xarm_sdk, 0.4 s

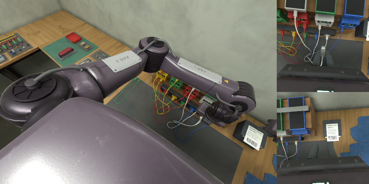R 548 -314 1061, 36 0 -93, 0 -100 0, 28. L 476 -86 1018, 34 -1 -94, -1 -100 0, 14. Base. Camera 110 43 1586, 40 33 -85, 63 -78 0
right.set_servo_cartesian([548.4, -313.9, 1061.0, 179.8, -21.0, 0.0])
right.set_gripper_position(215)
left.set_servo_cartesian([476.5, -85.9, 1018.2, 179.9, -20.0, -0.7])
left.set_gripper_position(110)
base.move(0.0, 0.0, 0.0)

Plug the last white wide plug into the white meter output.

right.set_servo_cartesian([534.1, -320.0, 1054.8, 179.9, -21.0, -0.1])
left.set_servo_cartesian([488.0, -91.6, 1011.5, 180.1, -20.0, -0.8])
left.set_gripper_position(2)
